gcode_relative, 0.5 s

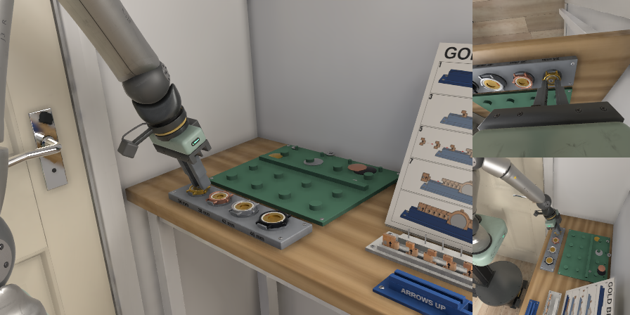R 485 172 31, 37 0 -93, 1 100 0, 14. Camera -36 -548 404, 61 71 -35, 73 -67 -9

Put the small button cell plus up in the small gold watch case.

G91 G1 X2.4 Y2.7 Z4.0 A0.0 B0.0 C0.0 S0.0
